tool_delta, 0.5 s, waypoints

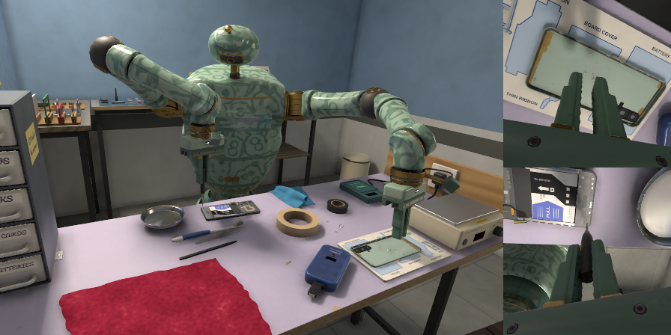R -120 320 779, -1 100 -1, -74 -1 -67, 11. L 363 365 614, 4 99 -11, -77 -4 -63, 12. Base. Camera 419, 2 34 94, 100 -5 0

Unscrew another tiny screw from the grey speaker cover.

R500500496500500500489 B500500500
